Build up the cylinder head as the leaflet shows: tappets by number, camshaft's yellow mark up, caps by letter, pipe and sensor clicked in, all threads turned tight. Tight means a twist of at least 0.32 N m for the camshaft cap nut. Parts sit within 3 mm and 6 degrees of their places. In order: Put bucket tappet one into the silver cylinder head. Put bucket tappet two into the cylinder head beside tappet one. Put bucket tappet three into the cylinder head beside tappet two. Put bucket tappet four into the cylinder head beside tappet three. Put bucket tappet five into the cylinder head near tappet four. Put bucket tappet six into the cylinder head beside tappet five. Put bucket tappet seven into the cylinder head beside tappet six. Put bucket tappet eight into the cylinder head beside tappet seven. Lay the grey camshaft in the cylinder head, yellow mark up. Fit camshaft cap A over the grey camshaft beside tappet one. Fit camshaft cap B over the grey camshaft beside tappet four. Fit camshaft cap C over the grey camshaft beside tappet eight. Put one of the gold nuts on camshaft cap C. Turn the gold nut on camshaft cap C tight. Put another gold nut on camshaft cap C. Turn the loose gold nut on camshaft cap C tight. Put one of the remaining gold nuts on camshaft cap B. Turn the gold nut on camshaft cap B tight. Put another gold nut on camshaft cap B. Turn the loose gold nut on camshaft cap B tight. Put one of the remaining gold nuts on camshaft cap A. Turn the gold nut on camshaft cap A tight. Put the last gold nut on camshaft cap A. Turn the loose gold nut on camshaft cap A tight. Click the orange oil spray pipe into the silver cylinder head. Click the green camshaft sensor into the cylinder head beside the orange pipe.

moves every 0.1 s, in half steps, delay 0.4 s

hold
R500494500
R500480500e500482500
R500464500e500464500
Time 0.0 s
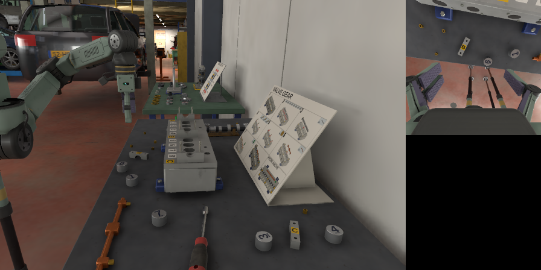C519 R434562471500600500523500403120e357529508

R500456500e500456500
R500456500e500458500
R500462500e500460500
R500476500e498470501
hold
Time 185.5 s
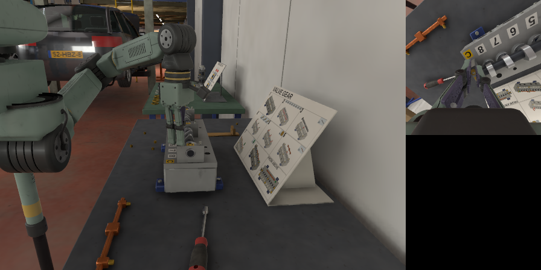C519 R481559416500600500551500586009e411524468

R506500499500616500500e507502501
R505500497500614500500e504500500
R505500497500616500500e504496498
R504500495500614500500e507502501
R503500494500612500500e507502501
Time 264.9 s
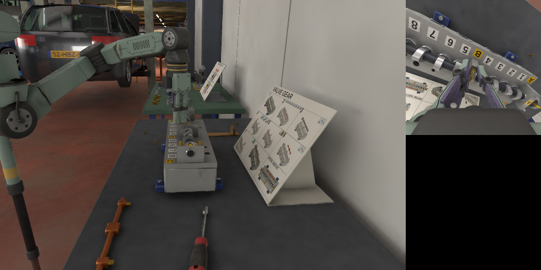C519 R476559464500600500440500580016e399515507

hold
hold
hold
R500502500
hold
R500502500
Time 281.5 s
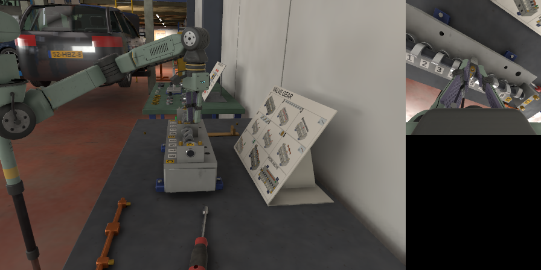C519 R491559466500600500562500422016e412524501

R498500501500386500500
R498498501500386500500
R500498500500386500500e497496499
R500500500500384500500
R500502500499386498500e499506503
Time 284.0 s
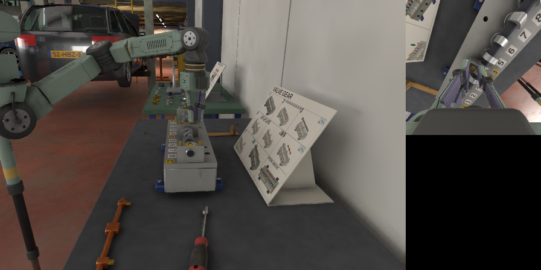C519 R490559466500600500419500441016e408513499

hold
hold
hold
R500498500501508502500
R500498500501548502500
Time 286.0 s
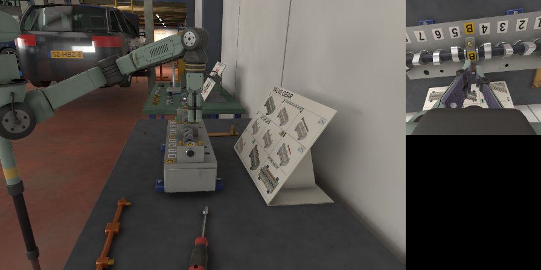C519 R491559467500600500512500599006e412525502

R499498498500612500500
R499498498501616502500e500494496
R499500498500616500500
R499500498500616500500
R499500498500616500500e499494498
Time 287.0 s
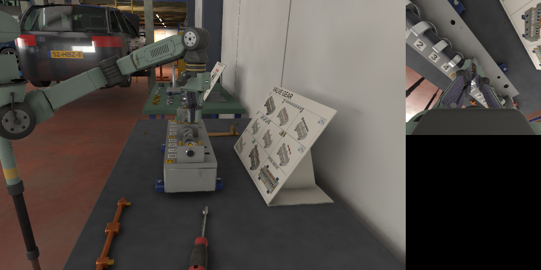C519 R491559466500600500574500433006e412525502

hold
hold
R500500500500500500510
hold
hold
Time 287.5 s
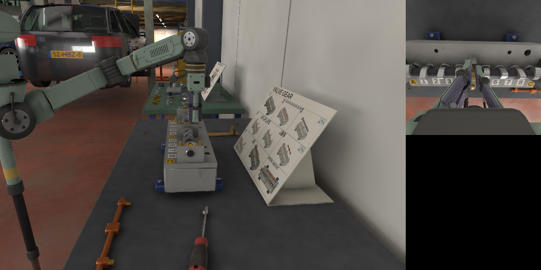C519 R491559466500600500510500401006e413526502

hold
R500500500500492500500
R500500500500452500500
R500498500500408500500
R500498500500388500500
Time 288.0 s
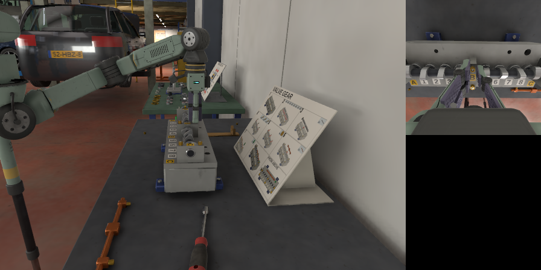C519 R491559466500600500510500400017e413526502

R501500502500386500500
R501500502500386500500
R501500502500386500500
R501500502500388500500
R501500502499386498500
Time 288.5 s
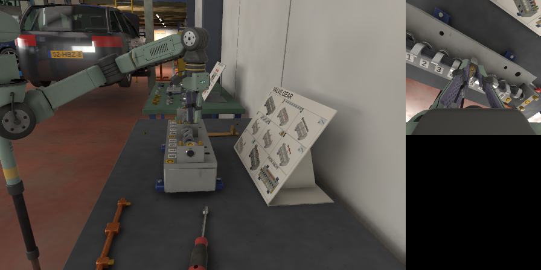C519 R491559466500600500563500422016e412524501

R498500501499386498500
R498500501500386500500
R500498500500386500500e495486496
R500498500499384498500e497494499
R498500501499386498500
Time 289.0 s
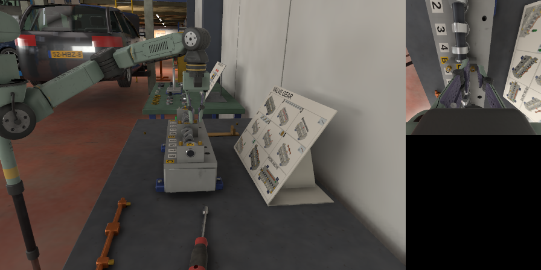C519 R491559466500600501598500519016e410518500

R498502501500384500500e499502503
R500500500498384501500
R500500500498384501500e502508504
R497500499500384500500
R499500498500388500500e497496499
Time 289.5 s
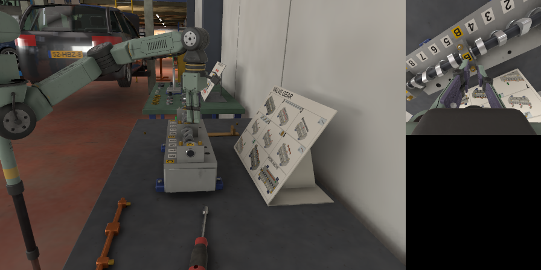C519 R491559467501600500529500596016e408514499

R499498498500384500500e501504502
R500500500500386500500
R500502500500388500500e503506501
R499500498500384500500
R499500498500386500500
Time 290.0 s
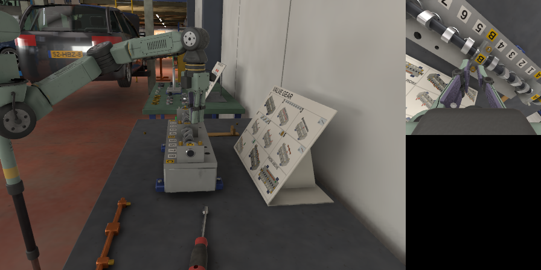C519 R490559466500600500428500569016e408515500

R499498498500394500500
R500500500500432500500
hold
hold
hold
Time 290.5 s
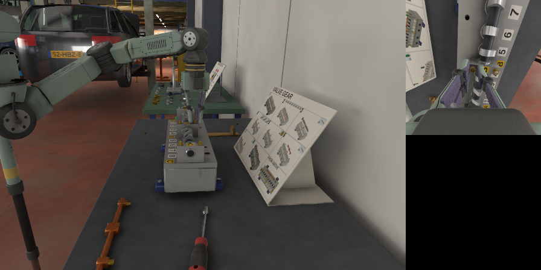C519 R490559466500600500405500468016e408513499

R500500500500500500484
hold
hold
hold
hold
hold
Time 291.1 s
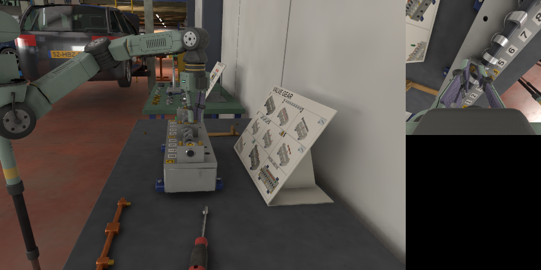C519 R490559466500600500419500442016e407511498

hold
hold
R500498500500508500500
R500498500500548500500
R500498500500592500500
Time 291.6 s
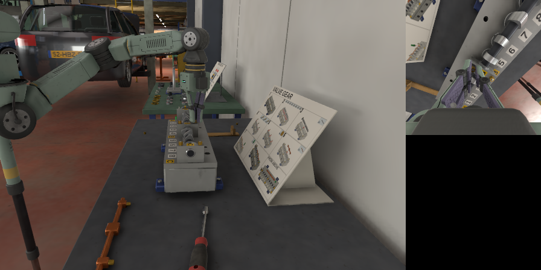C519 R490559466500600500419500442007e407511498

R500498500500612500500e509532513
R500498500500612500500
R500498500500616500500
R500498500500614500500
R500498500500614500500
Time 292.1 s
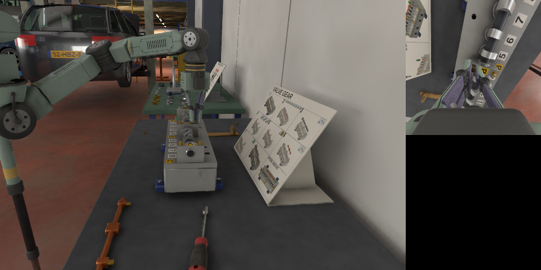C519 R490559466500600500403500475006e408514499

R500498500500614500500
R500498500500614500500
R502498499500614500500
R502498499500614500500
R502498499500616500500e504506498
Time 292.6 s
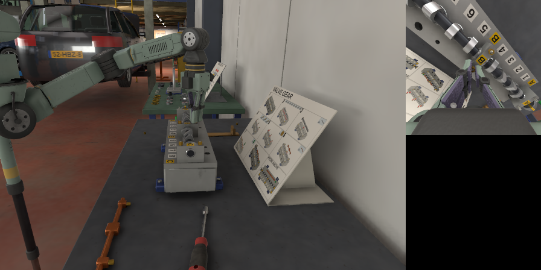C519 R490559467500600500433500574006e410521501

R502498499500616500500e501496497
R501498497500614500500
R499498498500612500500
R499498498500614500500e499492498
R499498498500616500500
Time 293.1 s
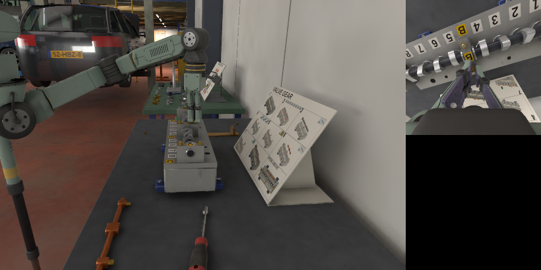C519 R491559467500600500534500594006e412525502

R499500498500616500500
R499498498500616500500e502502499
R499498498500614500500e496488497
R499498498502616499500
R499498498502614499500
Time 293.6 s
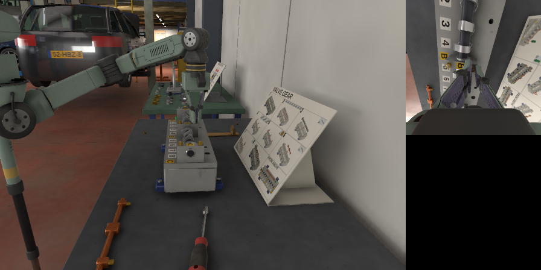C519 R491559466500600500599500514006e412525502

R499498498500614500500e497494499
R497500499500606500500
R498498501500566500500
R500498500
hold
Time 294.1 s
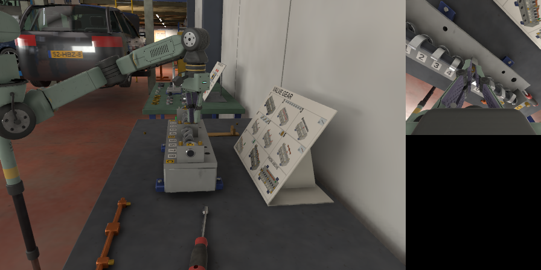C519 R491559466500600500557500418006e413526502

hold
hold
hold
hold
hold
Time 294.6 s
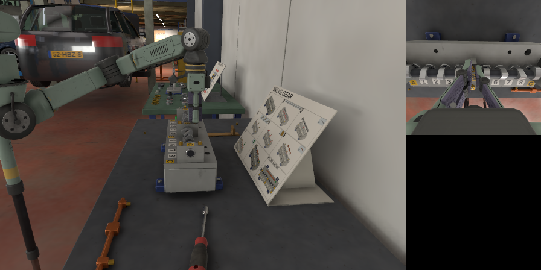C519 R491559466500600500510500401006e412526502

R500496500500500500510
hold
hold
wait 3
R500502500500474500500
R500502500500428500500
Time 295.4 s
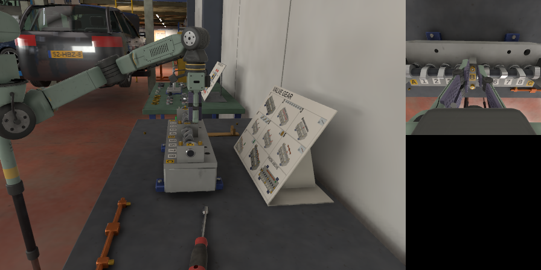C519 R491558466500600500510500401016e412525502

R500500500500396500500e492478497
R501500502500388500500
R501498502500388500500
R501500502500386500500
R500500500500384500500
R501500502500386500500
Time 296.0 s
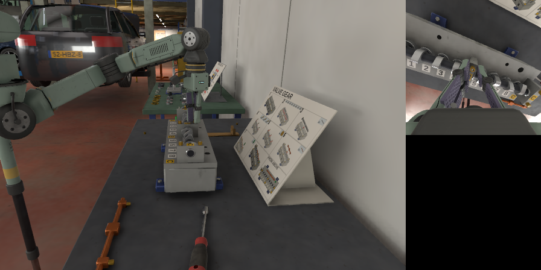C519 R491559466500600500554500416016e411523501

R501500502500384500500
R498500501500388500500e495490498
R498498501499384498500
R500500500499384498500e496496500
R498500501500386500500e501506502
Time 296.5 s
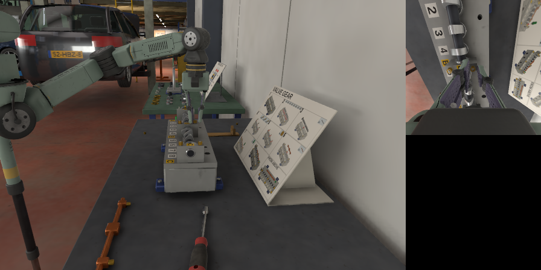C519 R491559466500600500600500510016e410517500

R498500501500386500500
R500500500500386500500e501504502
R499500498500388500500
R499502498500388500500e498500501
R498498501500386500500e499502503
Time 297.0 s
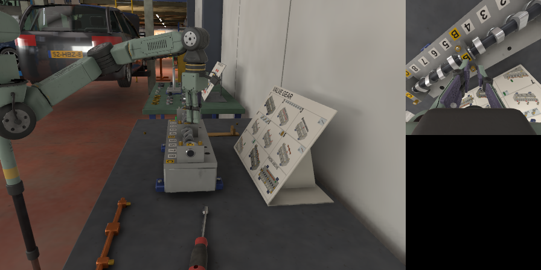C519 R491559467500600500538500593016e408515500

R498500501500386500500e498498501
R500500500500384500500e501504502
R499500498499388498500
R501500497499386498500e500500500
R499498498500384500500e502502499
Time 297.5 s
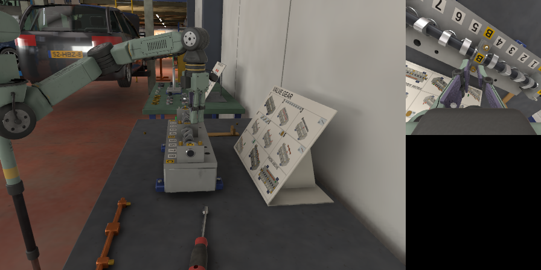C519 R490559467500600500436500577016e408515500

R500500500498386501500
R500500500500412500500
R500500500500456500500
hold
hold
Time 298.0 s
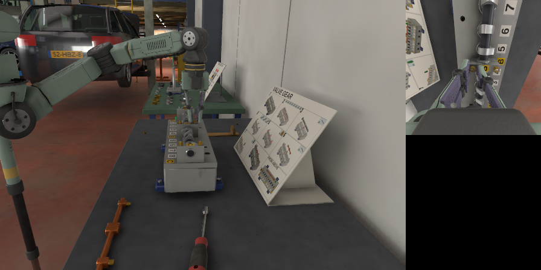C519 R490559466500600500402500478016e408515500

R500500500500500500500
hold
hold
hold
hold
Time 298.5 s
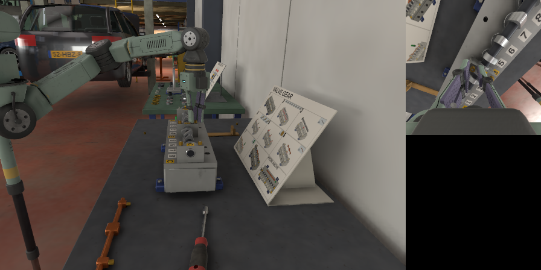C519 R490559466500600500419500442016e407513499

R500502500
hold
hold
hold
R500500500500500500484
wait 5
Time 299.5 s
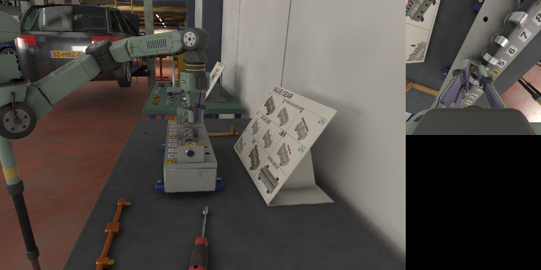C519 R490559466500600500419500442016e407513499

hold
hold
R500500500500526500500
R500500500500572500500
R500500500500604500500
